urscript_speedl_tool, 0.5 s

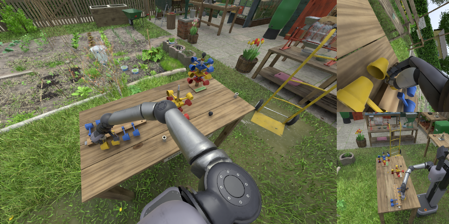R -379 604 289, -11 97 21, -88 0 -47, 2, tips 13 31 105, 20 45 106, 5 46 105, -8 34 54. Base. Head -33 50. Camera 643, 0 77 64, 100 0 0

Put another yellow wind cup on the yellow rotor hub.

speedl(in_tool([-0.010, 0.000, -0.037, 0.00, 0.00, 0.00]), a=5)
rq_move(255)
set_thumb([0.001, 0.007, -0.002])
set_index([-0.002, -0.006, -0.002])
set_middle([0.001, -0.006, -0.003])
set_ring([0.000, 0.000, -0.005])
set_base([0.000, 0.000, 0.000])
set_head([0.00, 0.00])
